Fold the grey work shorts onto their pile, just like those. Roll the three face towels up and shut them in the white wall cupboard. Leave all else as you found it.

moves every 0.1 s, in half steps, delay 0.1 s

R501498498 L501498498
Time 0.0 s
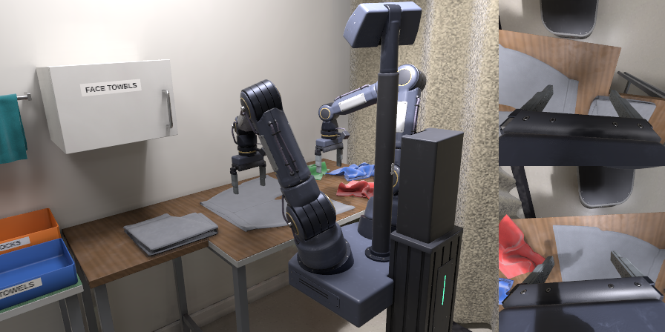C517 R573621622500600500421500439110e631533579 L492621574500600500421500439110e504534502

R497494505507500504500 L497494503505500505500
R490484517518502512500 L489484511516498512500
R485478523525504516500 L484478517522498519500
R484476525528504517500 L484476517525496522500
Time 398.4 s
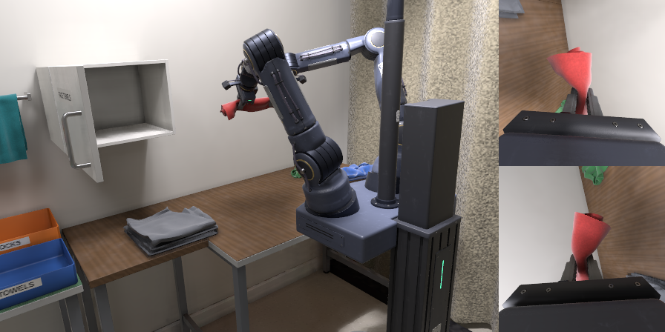C517 R514553644472564572523577440018e604502600 L482553632472564571477424560017e503503511

B508553520
B508558522
R503498497 B508555522
B508549519
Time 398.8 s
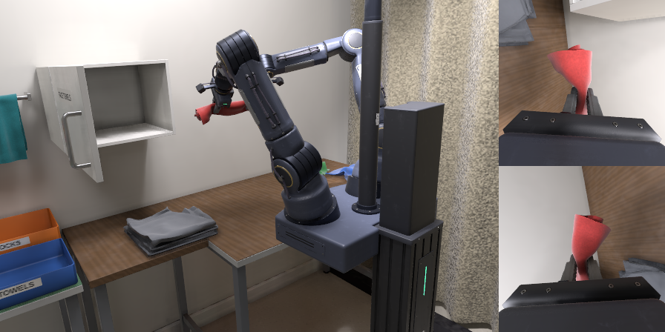C517 R486553628468564570527577442018e579502590 L455554614468564569473424559017e484503495

B506538515
B504524509
R509498504
hold
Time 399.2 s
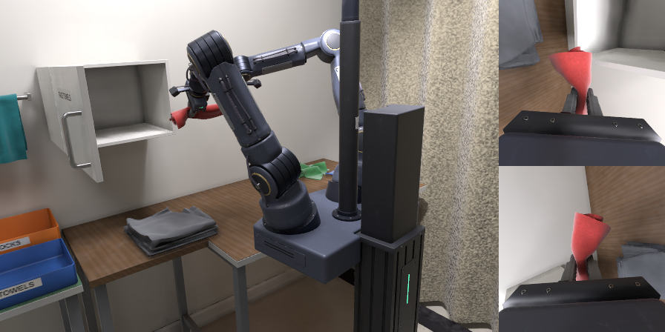C517 R469553618466564569529577443018e568502584 L439554603466564568471423557017e475503487

B500500501
B500502501
B500504502
B501505502
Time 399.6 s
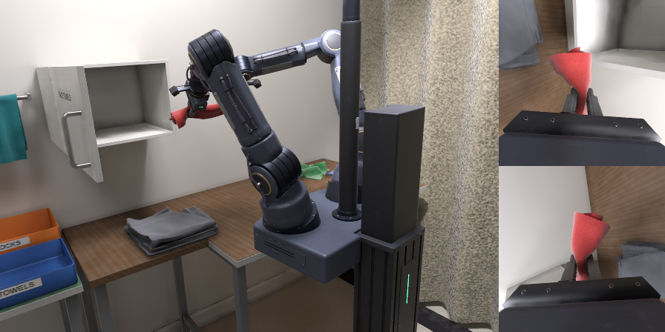C517 R470553618465564568529577443018e567502584 L439554603465564568471423558017e475503487

B501506502
B501506502
B501506502
B502507503
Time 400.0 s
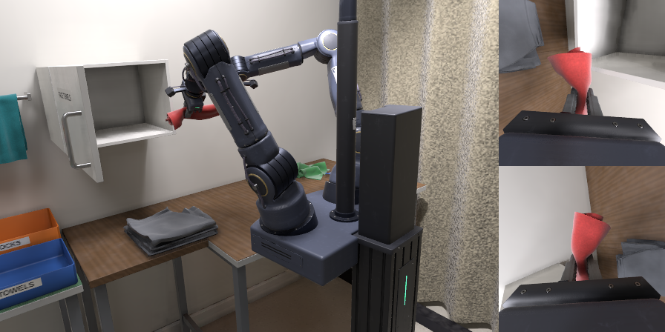C517 R467553616465564568530577443018e564502583 L436554600465564568471423557017e473503485

B502509503
B501509504
B501509504
B502510504
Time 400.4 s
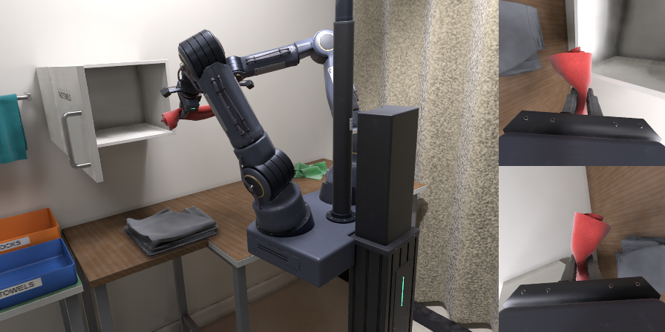C517 R462553613464564568530577443018e560502581 L432554597464564568470424557017e470503482

B502511504
B502511504
B502511504
B502511504
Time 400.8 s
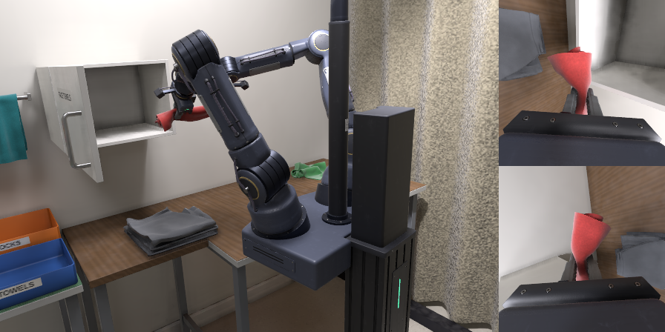C517 R457553610463564567531577444018e555502578 L427554594463564567469423557017e466503479

B502512505
B502511505
B502511504
B501511504
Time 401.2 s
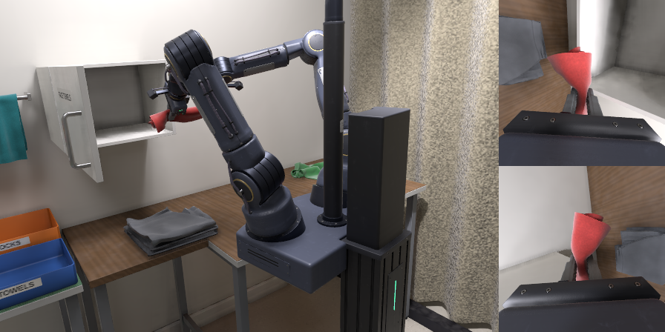C517 R452553606463564567532577444018e551502576 L422554590463564567469423556017e463503475

B501511504
B502510504
B502510504
B502509504
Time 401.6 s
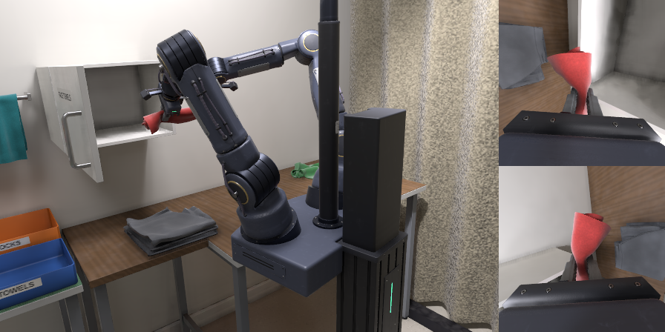C517 R448553602462564566532577444018e546502574 L418553586462564566468423556017e460503471

B501509503
B501508503
B501507503
B501506503
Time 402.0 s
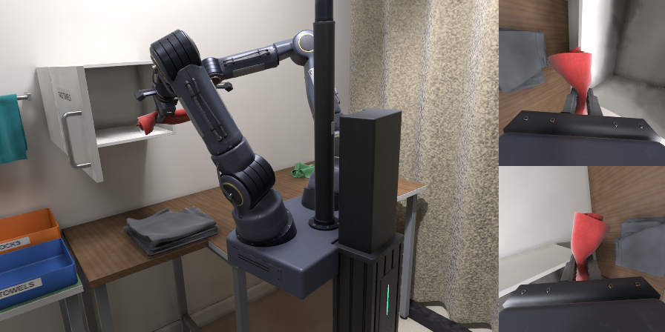C517 R444553599461564566533577445018e543502572 L414554582461564566467423555017e457503469

B501506502
B501505502
B501504502
B501503501
